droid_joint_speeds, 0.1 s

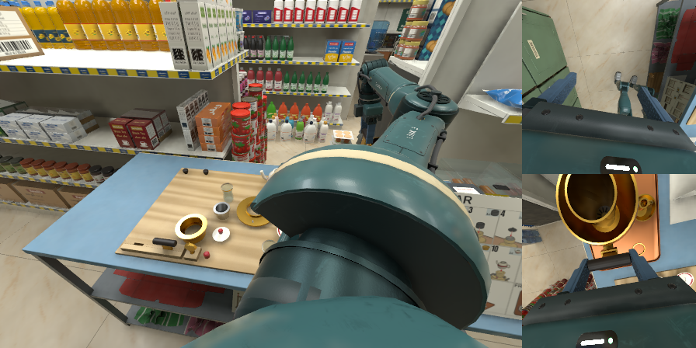R joints 81 110 -77 43 -103 96 94, 26 -825 1062, -20 -7 -98, -31 95 -1, 69. L joints -35 126 35 95 118 -83 24, 452 369 1133, 0 0 -100, 0 -100 0, 110. Torso joints 446. Base. Head -63 38. Camera 69 -77 1387, 36 -70 -62, -89 -46 0

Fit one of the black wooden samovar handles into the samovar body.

[-0.04, -0.19, -0.02, -0.35, 0.00, 0.01, -0.07, 0.43, -0.01, 0.01, 0.00, -0.01, 0.00, 0.00, 0.00, 0.00, 0.000, 0.000, 0.000, 0.00, 0.00, 0.00]
